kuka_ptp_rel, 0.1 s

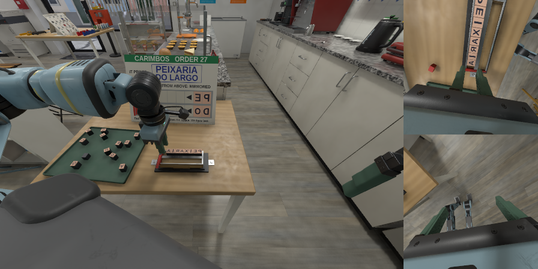R joints 138 52 -80 123 -68 104 -106, 400 -220 214, 0 0 -100, 0 -100 0, 110. L joints -43 118 76 124 95 -85 -11, 431 278 77, 1 0 -100, -95 -31 -1, 25. Torso joints 337. Base. Camera 211 33 440, 64 29 -71, 41 -91 0

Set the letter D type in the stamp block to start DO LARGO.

L: PTP_REL {A1 -0.18, A2 -3.09, A3 0.49, A4 0.94, A5 -0.33, A6 -0.87, A7 -10.38}
L: GRIP(28.1)
